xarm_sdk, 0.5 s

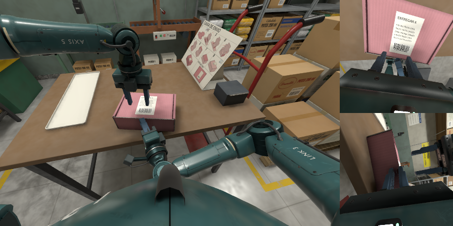R 425 102 70, 90 43 0, 0 -1 100, 13. L 473 115 137, 0 1 -100, -6 -100 -1, 54. Base. Head 0 46. Camera 110 -1 450, 70 0 -72, 0 -100 0
right.set_servo_cartesian([425.1, 102.2, 69.9, 89.8, -0.3, 115.7])
right.set_gripper_position(102)
left.set_servo_cartesian([472.9, 115.3, 136.8, -179.6, -0.3, -3.7])
left.set_gripper_position(414)
base.move(0.0, 0.0, 0.0)
head.move(0.0, 45.8)

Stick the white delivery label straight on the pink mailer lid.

right.set_servo_cartesian([469.9, 100.3, 67.8, 91.8, 0.0, 115.8])
left.set_servo_cartesian([476.8, 222.5, 190.8, -179.8, -0.1, -2.7])
left.set_gripper_position(615)
base.move(0.1, 0.0, 0.0)
